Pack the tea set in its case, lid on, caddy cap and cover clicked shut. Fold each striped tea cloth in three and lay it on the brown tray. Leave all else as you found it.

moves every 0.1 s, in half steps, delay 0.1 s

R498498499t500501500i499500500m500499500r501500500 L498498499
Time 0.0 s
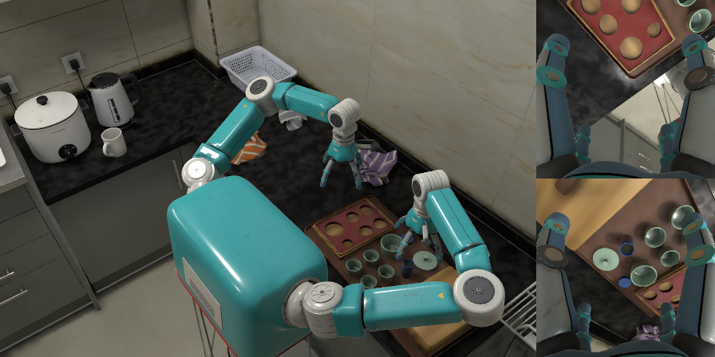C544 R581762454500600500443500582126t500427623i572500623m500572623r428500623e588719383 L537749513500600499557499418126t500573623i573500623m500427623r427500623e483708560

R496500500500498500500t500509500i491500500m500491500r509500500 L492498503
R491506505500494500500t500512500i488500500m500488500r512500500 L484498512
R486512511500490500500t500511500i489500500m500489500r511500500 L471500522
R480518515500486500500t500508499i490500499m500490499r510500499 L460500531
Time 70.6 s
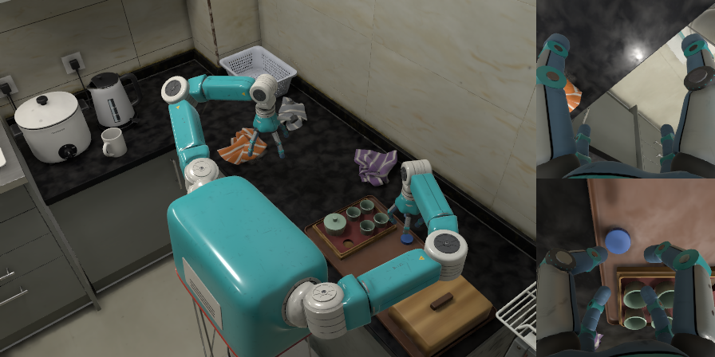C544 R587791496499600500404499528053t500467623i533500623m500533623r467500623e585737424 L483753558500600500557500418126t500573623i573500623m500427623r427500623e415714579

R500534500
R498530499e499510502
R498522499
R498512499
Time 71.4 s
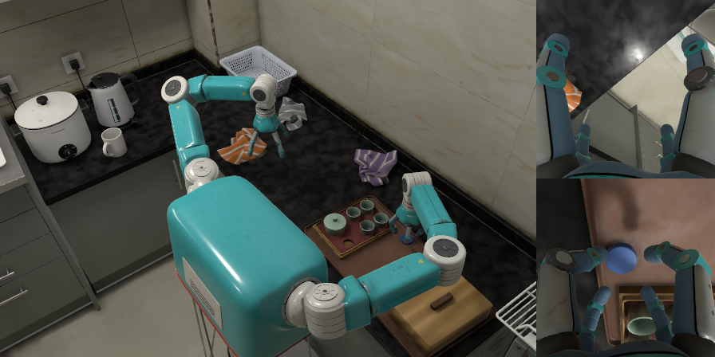C544 R588801496500600500404500528053t500467623i533500623m500533623r467500623e585742424 L483753558500600500557500418126t500573623i573500623m500427623r427500623e415714579

R498510499
R498518499
R499520497
R499520497
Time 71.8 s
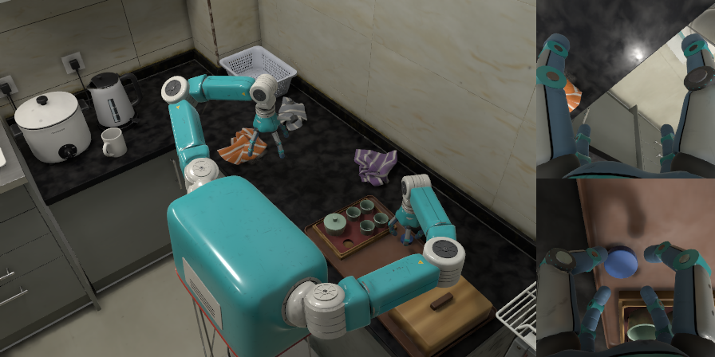C544 R588805496500600500404500528053t500467623i533500623m500533623r467500623e585743424 L483753558500600500557500418126t500573623i573500623m500427623r427500623e415714579

R498516499
R498510499
R500506500
hold
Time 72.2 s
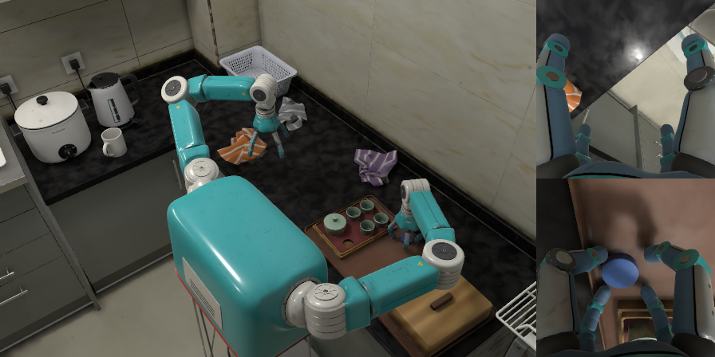C544 R588808496500600500404500528053t500467623i533500623m500533623r467500623e585745424 L483753558500600500557500418126t500573623i573500623m500427623r427500623e415714579

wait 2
Rt500504500i496500500m500495500r505500500
hold
Rt500504500i496500500m500495500r505500500
Rt500504500i496500500m500495500r505500500
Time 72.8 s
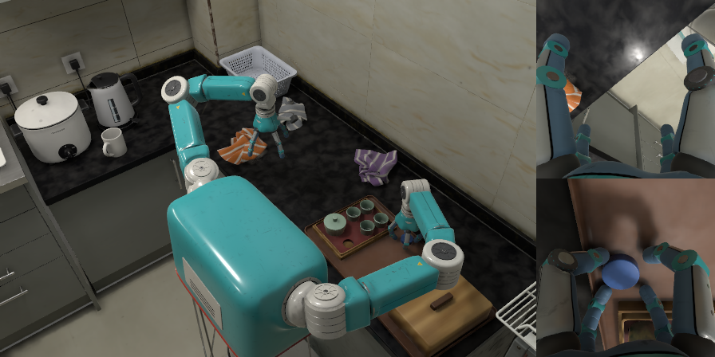C544 R588808496500600500404500528047t500470623i531500623m500530623r470500623e584746424 L483753558500600500557500418126t500573623i573500623m500427623r427500623e415714579

R498498499t500504500i496500500m500495500r505500500
Rt500504500i496500500m500495500r505500500
Rt500504500i496500500m500494500r505500500
Rt500504500i496500500m500494500r505500500
